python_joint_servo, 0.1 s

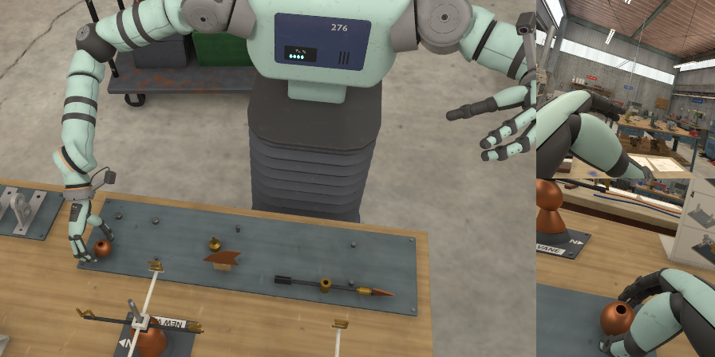R joints -1 67 -15 95 80 -30 41, 441 -429 20, 16 48 -87, 95 -31 0, 44, tips 13 11 104, 20 68 106, 5 67 106. L joints 55 77 -10 115 87 -43 92, 506 195 565, 34 -89 -29, -88 -20 -42, 81, tips 13 10 103, 18 -89 104, 3 -89 105. Torso joints 283. Base. Camera 943 23 997, -61 -9 -79, -15 99 0
right.servo_j([-0.025, 1.173, -0.258, 1.661, 1.391, -0.532, 0.724])
right.gripper.move(0.044)
right.move_thumb(0.013, 0.011, 0.104)
right.move_index(0.020, 0.068, 0.106)
right.move_middle(0.005, 0.067, 0.106)
left.servo_j([0.953, 1.336, -0.171, 2.002, 1.525, -0.746, 1.614])
left.gripper.move(0.081)
left.move_thumb(0.013, 0.010, 0.103)
left.move_index(0.018, -0.089, 0.104)
left.move_middle(0.003, -0.089, 0.105)
torso.move(0.283)
base.move(0.000, 0.000, 0.000)

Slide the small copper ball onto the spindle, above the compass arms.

right.gripper.move(0.036)
right.move_thumb(0.013, 0.015, 0.104)
right.move_index(0.020, 0.063, 0.106)
right.move_middle(0.005, 0.062, 0.106)
